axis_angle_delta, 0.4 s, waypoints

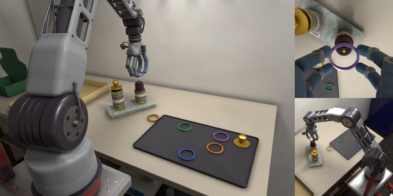R 864 158 189, -1 0 -100, 100 -2 -1, 43, tips 18 -29 146, 18 30 146, -18 30 146, -18 -29 146. Base. Camera 60 -411 524, 75 49 -44, 52 -85 -7

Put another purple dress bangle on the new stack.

position: 0.0 0.0 -2.7; rotation: 0.71 -0.67 0.22 0.1; gripper: 2.8; thumb: 0.0 0.3 -0.1; index: 0.0 -0.4 -0.1; middle: 0.0 -0.4 -0.1; ring: 0.0 0.2 0.0
base: 0.0 0.0 0.0
